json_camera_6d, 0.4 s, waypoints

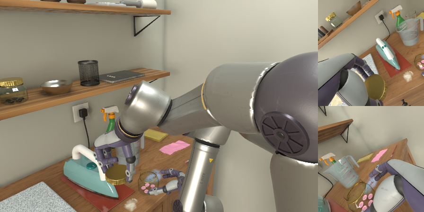R -1 286 857, -84 20 50, 44 -31 85, 98, tips 17 -6 137, 28 108 138, 5 109 138, -11 31 88. L -109 172 605, 1 94 34, 81 20 -55, 60, tips 17 -12 137, 26 -88 138, 5 -88 138, -11 -27 71. Camera 603, 0 -94 -33
{"right": {"position": [-0.001, 0.286, 0.857], "rotation": [-0.326, -0.930, -0.169, 0.435, -0.306, 0.847], "gripper": 0.098, "thumb": [0.017, -0.006, 0.137], "index": [0.028, 0.108, 0.138], "middle": [0.005, 0.109, 0.138], "ring": [-0.011, 0.031, 0.088]}, "left": {"position": [-0.109, 0.172, 0.605], "rotation": [0.587, -0.282, 0.759, 0.810, 0.196, -0.553], "gripper": 0.060, "thumb": [0.017, -0.012, 0.137], "index": [0.026, -0.088, 0.138], "middle": [0.005, -0.088, 0.138], "ring": [-0.011, -0.027, 0.071]}}

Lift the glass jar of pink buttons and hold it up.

{"right": {"position": [-0.029, 0.296, 0.878], "rotation": [-0.323, -0.932, -0.166, 0.432, -0.301, 0.850], "gripper": 0.086, "thumb": [0.017, 0.004, 0.138], "index": [0.028, 0.103, 0.138], "middle": [0.005, 0.104, 0.138], "ring": [-0.011, 0.030, 0.085]}, "left": {"position": [-0.108, 0.172, 0.604], "rotation": [0.587, -0.282, 0.759, 0.810, 0.196, -0.553], "gripper": 0.045, "thumb": [0.019, -0.044, 0.131], "index": [0.025, -0.071, 0.135], "middle": [0.005, -0.071, 0.133], "ring": [-0.011, -0.027, 0.072]}}
